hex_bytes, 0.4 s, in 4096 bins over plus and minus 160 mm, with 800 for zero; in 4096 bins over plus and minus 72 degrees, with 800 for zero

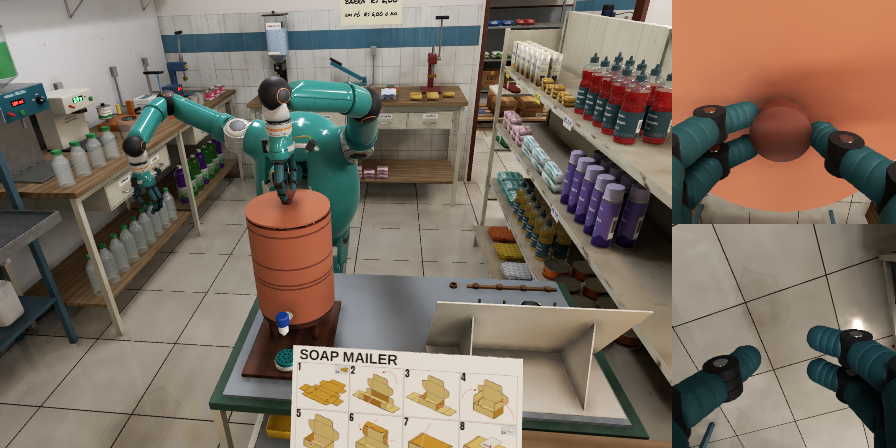R -704 686 1457, 0 100 0, 92 0 -39, 28, tips 0 -23 145, 12 22 146, -12 22 147. L -138 433 987, 1 100 2, -13 2 -99, 29, tips 0 23 145, 12 -23 147, -12 -23 146. Base. Camera 1666, -2 47 88, 100 4 0

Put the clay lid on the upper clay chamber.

800800800800800800C6D8008008008008008008008008007FF801879800800800E2F800800800800800800800800800800800800
